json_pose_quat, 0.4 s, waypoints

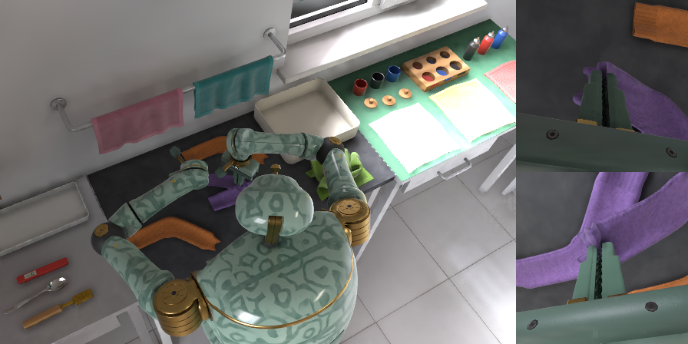R 463 -118 97, 1 1 -100, 87 50 1, 3. L 561 31 95, 56 -5 -82, -6 -100 1, 3. Base. Camera -289 329 1451, 46 -32 -83, -49 -87 6
{"right": {"position": [0.463, -0.118, 0.097], "rotation": [0.001, 0.502, 0.865, 0.005], "gripper": 0.003}, "left": {"position": [0.561, 0.031, 0.095], "rotation": [0.016, 0.955, -0.029, 0.296], "gripper": 0.003}, "base": [0.000, 0.000, 0.000]}

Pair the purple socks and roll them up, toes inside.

{"right": {"position": [0.394, -0.234, 0.075], "rotation": [-0.001, 0.499, 0.867, 0.000], "gripper": 0.001}, "left": {"position": [0.489, -0.085, 0.074], "rotation": [0.015, 0.955, -0.025, 0.295], "gripper": 0.001}}
